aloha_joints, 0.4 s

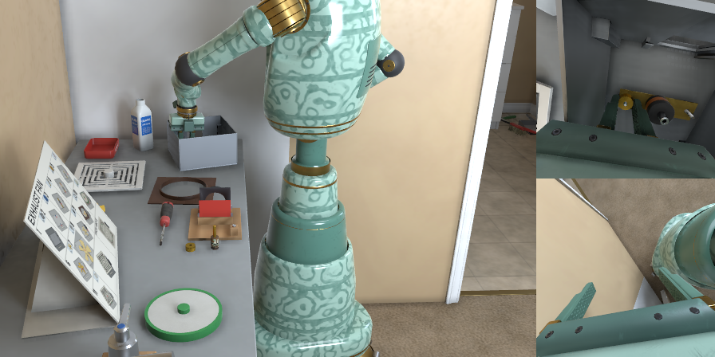R joints -49 1 -2 123 133 108 151, 13 -276 799, -29 -20 -93, -1 98 -21, 110. L joints 60 3 -100 62 83 -78 -144, 435 10 818, 6 3 -100, -81 -58 -6, 24. Torso joints 449. Base. Camera -425 1743 1579, 28 -87 -41, -95 -32 2
[1.051, 0.055, -1.752, 1.075, 1.445, -1.356, -2.510, 0.22, -0.858, 0.015, -0.036, 2.147, 2.329, 1.879, 2.639, 1.00, 0.449, 0.000, 0.000, 0.000]

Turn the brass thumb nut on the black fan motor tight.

[1.061, 0.063, -1.748, 1.094, 1.454, -1.369, -2.502, 0.35, -0.858, 0.015, -0.036, 2.146, 2.328, 1.880, 2.639, 1.00, 0.449, 0.000, 0.000, 0.000]
